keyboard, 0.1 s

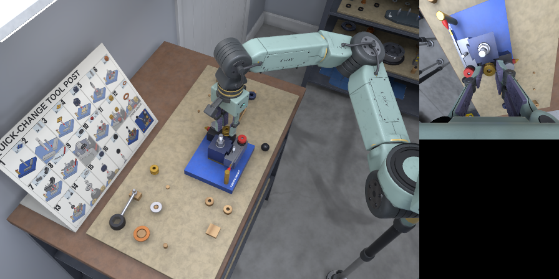R 59 780 625, 0 100 1, -74 0 67, 27. Base. Camera 906, 1 80 60, 100 -1 0

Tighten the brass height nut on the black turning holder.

> r1 w1 q10
